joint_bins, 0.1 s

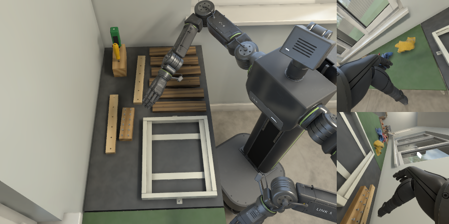R joints 64 97 -78 128 45 -16 3, 484 -338 978, 64 -16 -75, 56 76 32, 81, tips 13 -10 103, 18 89 104, 3 90 105, -11 90 102, -24 88 86. L joints 117 73 -109 124 71 -69 54, 486 281 1026, 0 0 -100, -100 0 0, 81, tips 13 10 103, 18 -89 104, 3 -90 105, -11 -90 102, -24 -88 86. Torso joints 685. Base. Camera 792 322 1993, -28 -46 -84, -85 53 0

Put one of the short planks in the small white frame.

117 135 136 130 145 119 143 255 128 128 128 128 128 128 128 128 128 128 128 128 128 128 128 128 128 128 128 128 128 128 255 128 128 128 128 128 128 128 128 128 128 128 128 128 128 128 128 128 128 128
